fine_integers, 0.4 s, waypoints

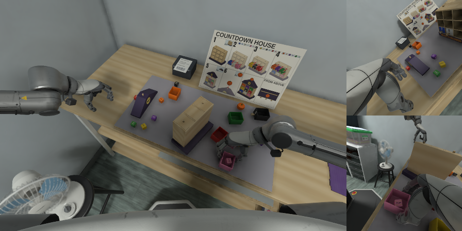R 353 -240 34, -31 16 -94, 46 89 0, 47, tips 13 17 134, 26 81 136, 7 81 136, -10 44 71. L 574 292 141, 0 0 -100, -78 62 0, 65, tips 12 -10 134, 26 -91 135, 7 -91 135, -11 -43 71. Base. Head -2 55. Camera 126 -2 687, 56 -2 -83, -3 -100 0
35276,-23985,3396,-6555,-27127,-1162,4744,1312,1737,13416,2564,8104,13578,693,8099,13560,-1034,4383,7111,57419,29158,14071,13662,-28289,49,6533,1189,-987,13418,2605,-9132,13545,680,-9147,13535,-1065,-4306,7090,0,0,0,-341,9686

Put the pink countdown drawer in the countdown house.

35282,-24007,3405,-6561,-27130,-1158,3012,1501,4270,12911,2461,6967,13358,601,7110,13267,-1033,4386,6704,57426,29152,14072,13664,-28293,42,6600,1172,-994,13417,2604,-9146,13545,679,-9160,13538,-1067,-4304,7098,-4,-2,0,-334,9686
